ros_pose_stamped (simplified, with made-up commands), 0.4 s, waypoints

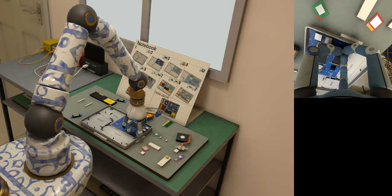R 460 -45 34, 0 -3 -100, -99 11 -1, 5, tips 0 -10 133, 10 3 133, -8 7 133. Base. Camera -360 -677 812, 70 50 -50, 61 -79 7
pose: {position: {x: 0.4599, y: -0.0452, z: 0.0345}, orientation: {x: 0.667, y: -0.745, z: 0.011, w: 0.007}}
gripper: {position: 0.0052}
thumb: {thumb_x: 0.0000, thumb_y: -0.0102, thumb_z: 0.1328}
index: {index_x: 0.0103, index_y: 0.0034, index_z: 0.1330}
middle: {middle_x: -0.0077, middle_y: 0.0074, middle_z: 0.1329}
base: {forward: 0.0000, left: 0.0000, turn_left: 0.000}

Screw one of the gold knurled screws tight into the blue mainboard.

pose: {position: {x: 0.4599, y: -0.0450, z: 0.0331}, orientation: {x: 0.667, y: -0.744, z: 0.010, w: 0.008}}
gripper: {position: 0.0098}
thumb: {thumb_x: 0.0000, thumb_y: -0.0135, thumb_z: 0.1328}
index: {index_x: 0.0126, index_y: 0.0042, index_z: 0.1330}
middle: {middle_x: -0.0096, middle_y: 0.0085, middle_z: 0.1329}
base: {forward: 0.0000, left: 0.0001, turn_left: 0.000}
